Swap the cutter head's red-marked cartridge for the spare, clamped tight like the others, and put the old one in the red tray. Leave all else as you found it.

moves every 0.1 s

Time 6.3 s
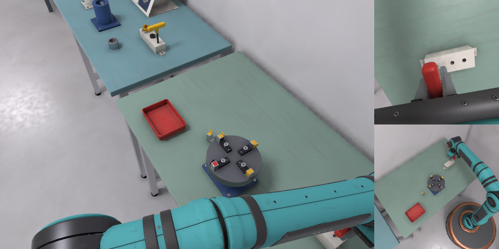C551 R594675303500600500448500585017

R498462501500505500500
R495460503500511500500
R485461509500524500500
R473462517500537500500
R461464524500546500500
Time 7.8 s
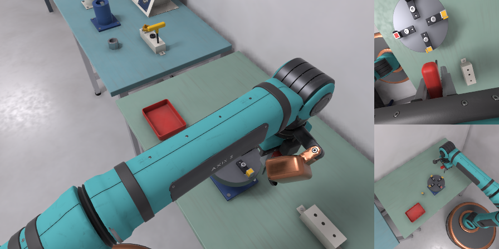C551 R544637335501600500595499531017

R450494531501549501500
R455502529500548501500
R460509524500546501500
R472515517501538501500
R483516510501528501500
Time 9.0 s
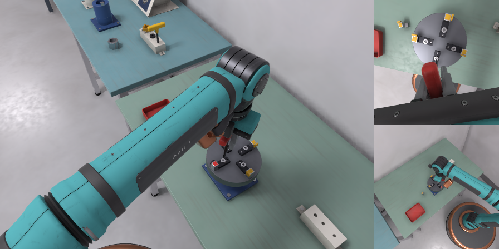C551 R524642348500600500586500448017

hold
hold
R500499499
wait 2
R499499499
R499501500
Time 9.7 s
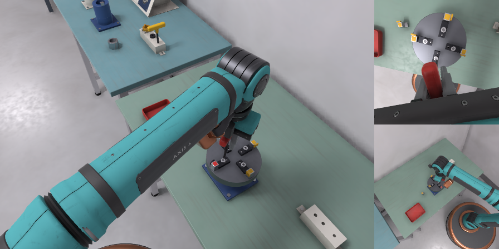C551 R524642348500600500586500448017

R499504501
R499507501
R499508500
R499508499
R499507499
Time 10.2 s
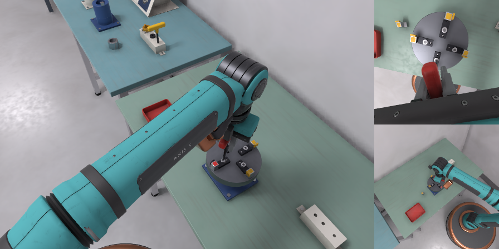C551 R524645348500600500586500448017

R499506500500491499500
R499503500500475500500
R499501499500460500500
R499499499500453500500
R499499499500451500500
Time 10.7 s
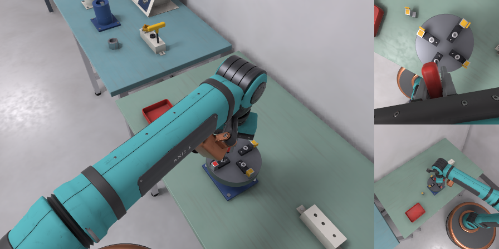C551 R524647348500600500599500486017

R498499500500451500500
R499499500500448500500
R498499499500443500500
R498499499500438500500
R498499499500435500500
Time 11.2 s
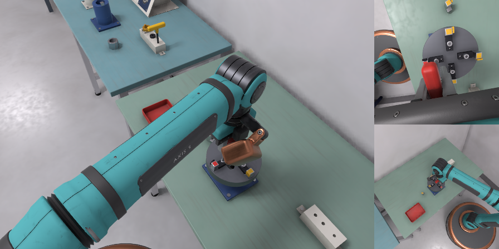C551 R523647348500600500576500565017

R499499499500435500500
R499499499500435500500
R499499499500435500500
R499499499501434500500
R499499499501434500500
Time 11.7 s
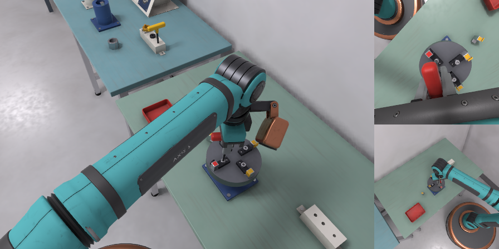C551 R523647348500600499484500599017

R499499499501435500500
R499499499501435500500
R499499499500435500500
R499499499500434500500
R499499499500435500500
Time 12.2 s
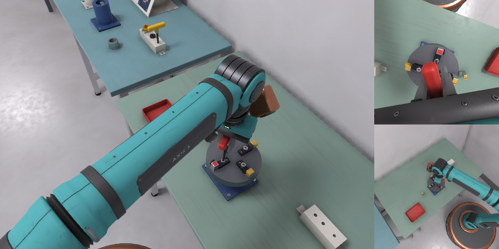C551 R523647348500600499407501538017

R499499499501435501500
R500499499501435501500
R500499499500434501500
R499499499500434500500
R499499499500435500500
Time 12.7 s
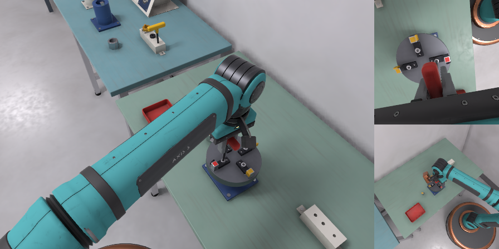C551 R523647348500600500419500441017

R499499499500435500500
R500499500500435501500
R500499500499435501500
R500499500499435501500
R499499500500435501500
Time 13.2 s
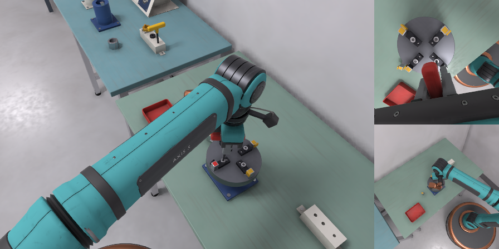C551 R523647348500600500508500400017

R499499499500443501500
R499499499500464500500
hold
hold
hold
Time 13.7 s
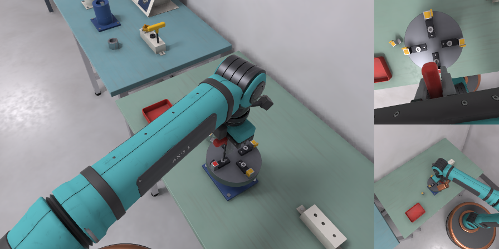C551 R523647348500600500556500417017

R499496499500522501500
R499493499500545500500
R499493499500561500500
R499496499500564500500
R499498499500565500500
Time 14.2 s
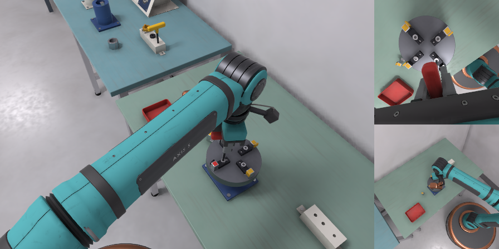C551 R523645348500600499496499400017

R499499499500565500500
R499499499500565499500
R499499499500565499500
R499498499500565499500
R499498500500565500500
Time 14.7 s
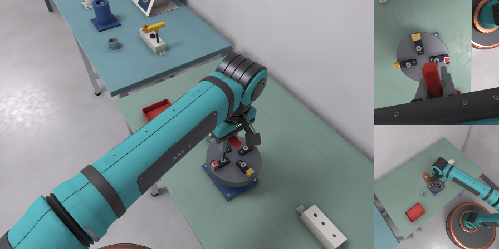C551 R523645348499600499413499451017

R499499500500565500500
R499499500500565499500
R499499499500565499500
R499498499500565499500
R499499499500565499500
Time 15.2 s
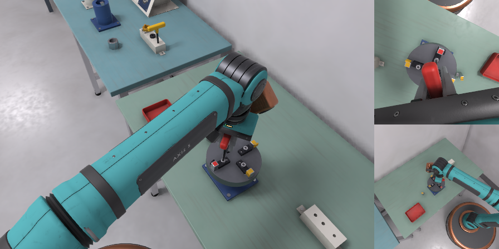C551 R523645348499600500412499548017

R499499500500564499500
R499499500500564500500
R499499500500565500500
R499499499499565500500
R499499499499565500500
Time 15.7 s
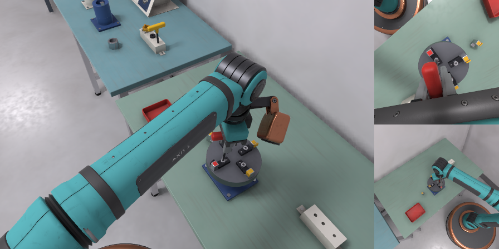C551 R523645348500600500494500600017

R500499499500565500500
R500499500500565500500
R500498500500565500500
R499498500500565500500
R499499499500565500500
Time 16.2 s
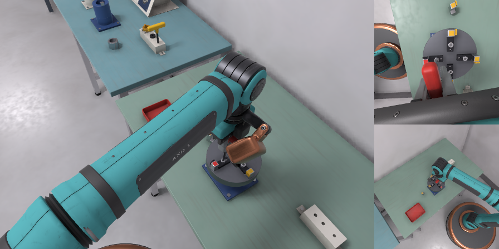C551 R523645348500600500582500558017

R499500499500565500500
R500502499500551500500
R500504499500529501500
R500504499500507501500
R499502499500493500500
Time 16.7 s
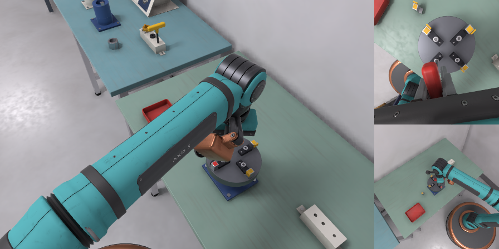C551 R523647348500600500600500496017

R499499499500476500500
R499498499501456500500
R499498499500441500500
R499498500500435500500
R498498500500434499500
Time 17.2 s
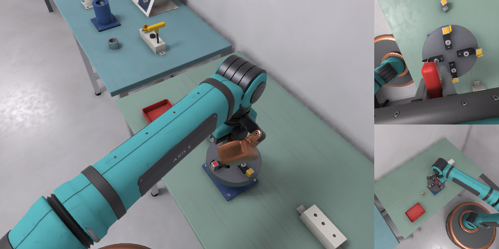C551 R523647348500600500581500559017

R499498499500433500500
R498498499501433500500
R499498499501433500500
R499498499501433500500
R499498499501433500500
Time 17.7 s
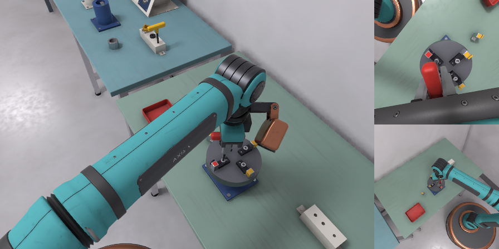C551 R523647348500600500490500600017

R499498499500433500500
R499498499500433500500
R499498499501433500500
R499498499501433501500
R499498499501433501500
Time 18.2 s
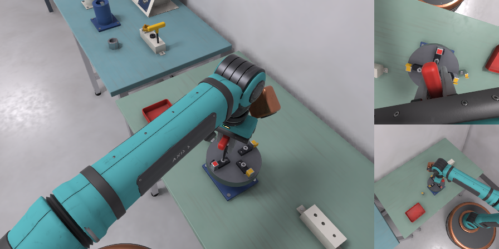C551 R523647348500600500409500541017

R499498499500433500500
R499498499500433500500
R499498499500433501500
R500498499500433501500
R500498499500433501500
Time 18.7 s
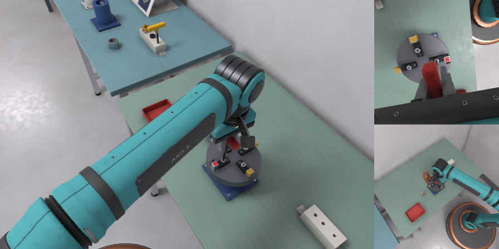C551 R523647348501600500419500442017

R500498499500433501500
R500498499500433501500
R500498500500433500500
R499498500500434500500
R499498500500434500500
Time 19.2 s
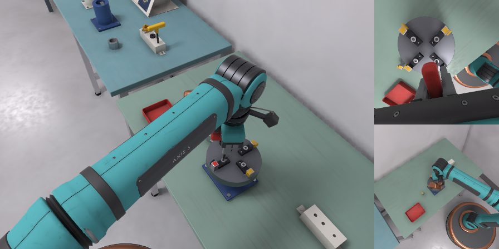C551 R523647348500600500509500400017

R499498500500444500500
R499498500500465500500
hold
R499498499500497500500
hold
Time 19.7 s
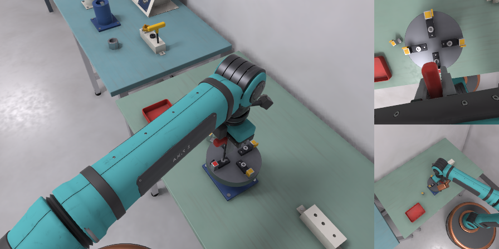C551 R523647348500600500557500418017

hold
R499496499500523500500
R499493499500545500500
R499493499500562500500
R499496499500564500500
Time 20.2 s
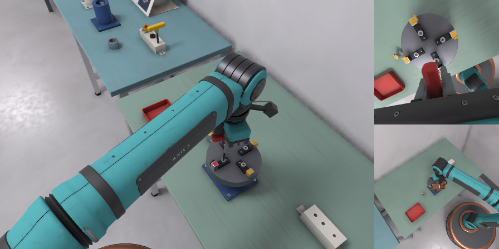C551 R523645348500600500517500401017

R499498499500565500500
R499499499500565500500
R499499499501565500500
R499499499501565499500
R499498499500565499500
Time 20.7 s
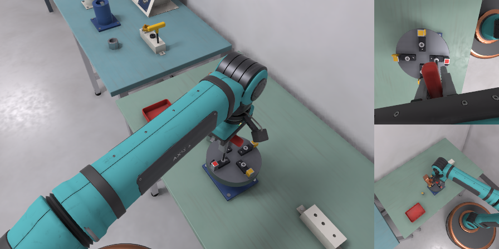C551 R523645348500600500425500434017

R499498499500565499500
R499499500500565500500
R499499500500565500500
R499499500500565500500
R499499500500565499500
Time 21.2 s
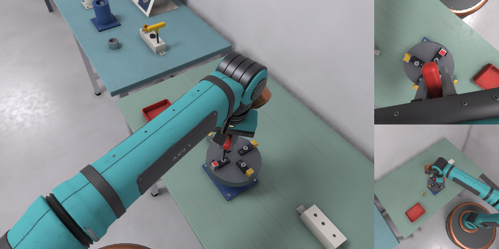C551 R523645348499600500404499529017

R499499499500565499500
R499499499500565499500
R499498499500565500500
R499499500500565500500
R499499500500565500500
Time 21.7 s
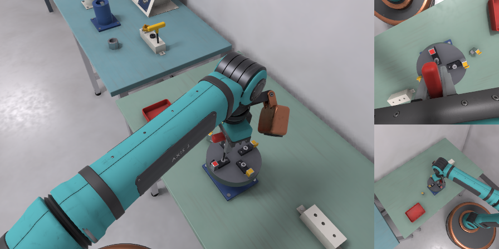C551 R523645348500600500474500597017

R500499500500565500500
R500498500499565500500
R500498499499565500500
R499499499500565500500
R499499499500565500500
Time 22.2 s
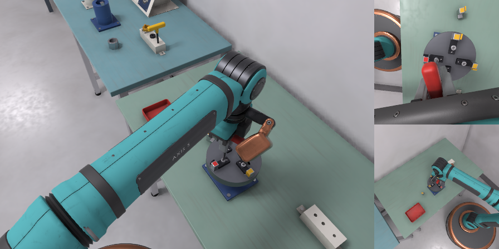C551 R523645348500600500568500573017

R499499499500565500500
R500500500500564501500
R500502499500551500500
R500504499500529500500
R499504499500507500500
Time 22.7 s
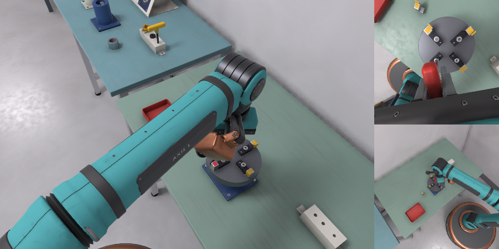C551 R523646348500600499600500497017

R499501499501493500500
R499500499501476500500
R499498499500456500500
R499499500500441500500
R499499500500435500500
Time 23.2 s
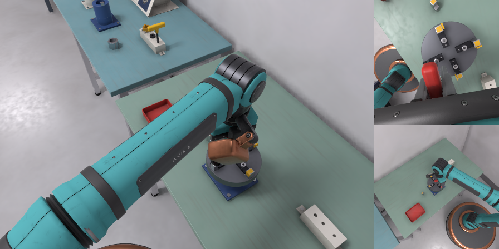C551 R523647348500600500591500541017

R499499499500434500500
R499499499500433500500
R499499499500433500500
R499499499501433500500
R499499499501433500500
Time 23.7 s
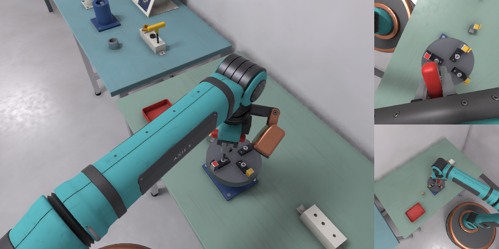C551 R523646348499600499511501599017

R499499499501433500500
R499499499501433500500
R499499499501433500500
R499499499501433500500
R499499499500433500500
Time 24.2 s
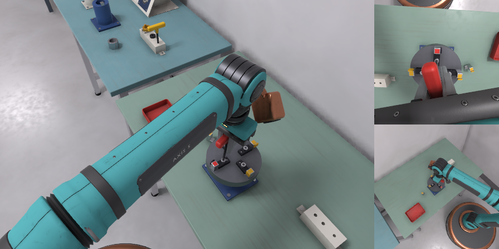C551 R523646348500600500419500559017

R499499499501434500500
R499499499501434500500
R499499499501434501500
R500498499500433501500
R500498499500433501500
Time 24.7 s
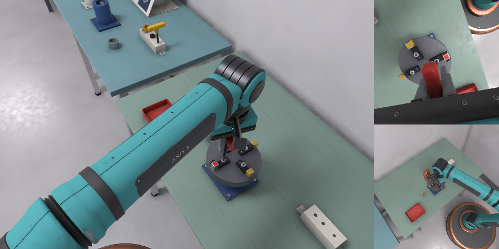C551 R523646348500600500408500461017

R500498499500433501500
R499498499500433500500
R499498499500433500500
R499498499500433500500
R500498500500433501500
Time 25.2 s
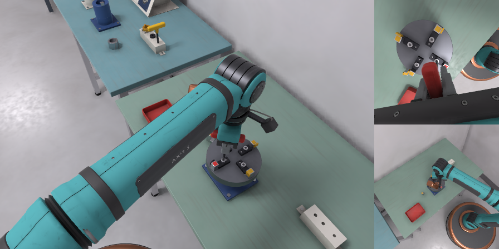C551 R523646348500600500488501401017

R500498500500433501500
R499499500500444500500
R499499499500466500500
hold
hold
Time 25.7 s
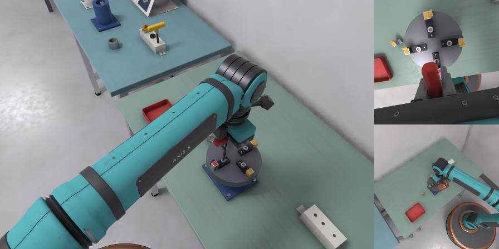C551 R524646348500600501556501417017

hold
R499499499500500500500
R499497499500510500500
R499495499500531500500
R499493499500551500500
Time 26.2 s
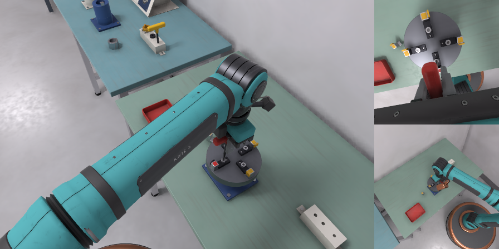C551 R524646348500600500545500411017

R499495499500562500500
R499497499500564500500
R499498499500564500500
R499498499500565500500
R499499500500565500500
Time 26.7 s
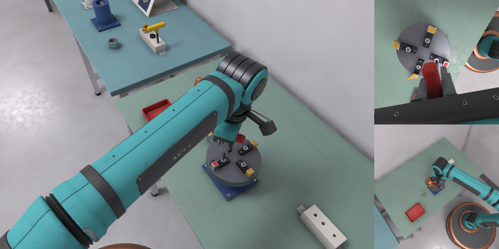C551 R523645348499600500450500413017

R499499500500565500500
R499499500500565499500
R499498499500565499500
R498498499500565499500
R498499499500565500500
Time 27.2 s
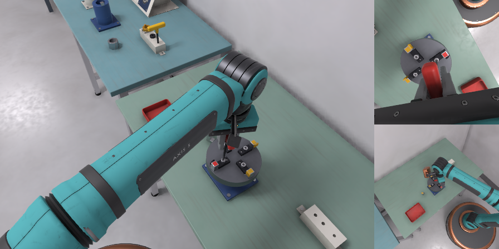C551 R523645348500600500400500497017

R499499500500565500500
R499499500500565500500
R499499500499565499500
R499499499499565499500
R499499499500565500500
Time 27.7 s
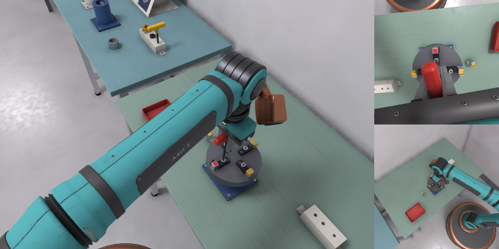C551 R523645348500600500445500583017

R500499500500565500500
R500498500500565500500
R500499500499565500500
R499499499500565500500
R499499499500565500500
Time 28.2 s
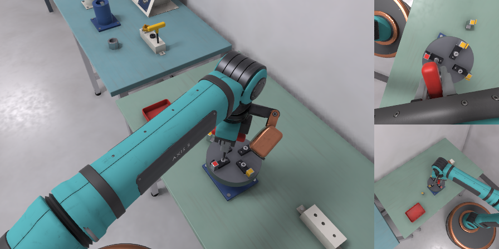C551 R523645348500600500542500591017

R499498499500565500500
R500499499500565500500
R500500500500565500500
R500501499500561500500
R499502499500542501500
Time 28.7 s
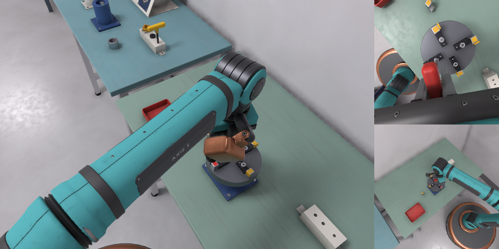C551 R523645348501600500599499514017

R499503499
R499503499500500501500
R499501500500487500500
R499499499500468500500
R499499499500450500500
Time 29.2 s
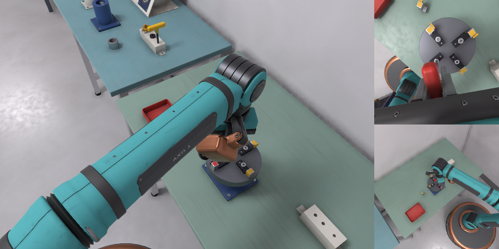C551 R523646348500600500599500512017

R499499499501437500500
R499499499500434500500
R498499500500433500500
R498499500500433500500
R498499499501433500500
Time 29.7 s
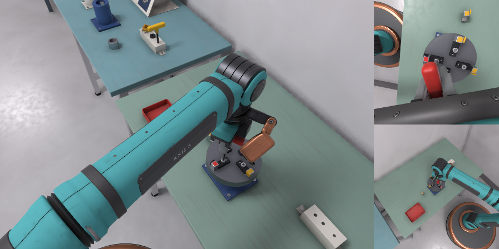C551 R523646348500600499543501590017

R498499499501433500500
R499499499501433500500
R499499499500433500500
R499498499500433501500
R499498499501433501500
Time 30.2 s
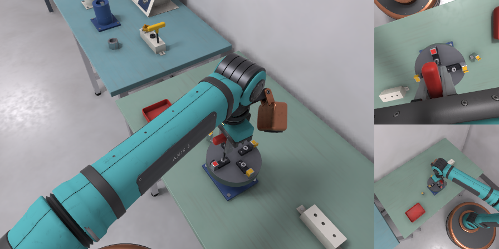C551 R523646348500600499443501582017

R499498499501433501500
R499498499501433500500
R499498499501433500500
R499498499500433501500
R499498499500433501500
